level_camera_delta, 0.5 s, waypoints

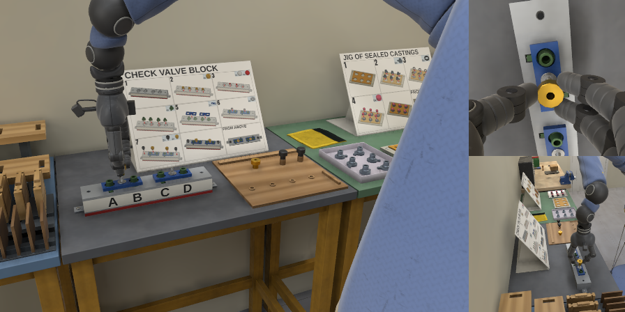R -272 413 914, 0 100 3, -21 -3 98, 16, tips 0 -19 176, 15 19 178, -15 19 178. Camera 520, 0 39 92, 100 0 0

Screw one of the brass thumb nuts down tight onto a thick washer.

R500509499502500499485t500505498i500495499m500496499
